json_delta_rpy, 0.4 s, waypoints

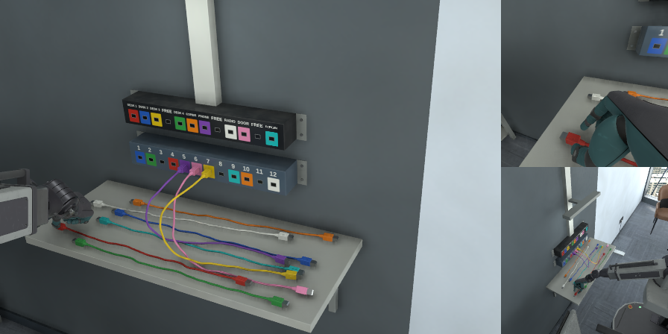R 609 277 31, -2 59 -81, 100 2 -1, 9, tips 15 27 122, 15 67 123, 6 36 87, -8 31 78, -18 32 70. Base. Camera -254 -810 820, 76 45 -46, 49 -87 -5

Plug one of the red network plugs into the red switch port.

{"arm": {"position": {"x": 0.1, "y": 11.0, "z": -15.1}, "rotation": {"roll": 0.0, "pitch": 0.0, "yaw": -0.1}, "thumb": {"thumb_x": 0.0, "thumb_y": 0.2, "thumb_z": -0.2}, "index": {"index_x": -0.1, "index_y": 0.7, "index_z": 0.0}, "middle": {"middle_x": 0.0, "middle_y": 0.1, "middle_z": -0.4}, "ring": {"ring_x": 0.0, "ring_y": 0.0, "ring_z": -0.1}, "little": {"little_x": 0.2, "little_y": 0.2, "little_z": 0.2}}, "base": {"forward": 0.2, "left": 0.0, "turn_left": 0.0}}
